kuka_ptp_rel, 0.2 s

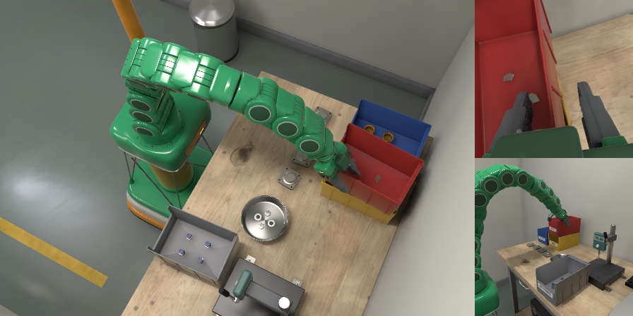R joints -10 5 11 24 -41 11 33, 755 -8 1122, 62 -4 -78, -11 -99 -4, 51. Camera 786 -539 2417, -24 32 -91, 89 46 -8

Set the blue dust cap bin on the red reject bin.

PTP_REL {A1 -0.59, A2 -1.21, A3 -0.03, A4 0.20, A5 0.63, A6 0.99, A7 -0.27}
GRIP(52.5)
